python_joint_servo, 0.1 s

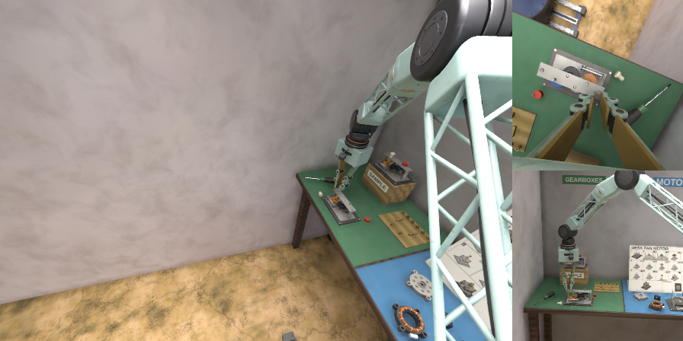R joints -18 51 84 1 45 -131, 881 281 917, -1 1 -100, 52 86 0, 14. Torso joints 158. Camera 53 255 1598, 66 41 -63, 53 -85 0
arm.servo_j([-0.316, 0.894, 1.466, 0.013, 0.787, -2.291])
arm.gripper.move(0.014)
torso.move(0.158)

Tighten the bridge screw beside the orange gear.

arm.servo_j([-0.330, 0.882, 1.481, 0.003, 0.783, -2.271])
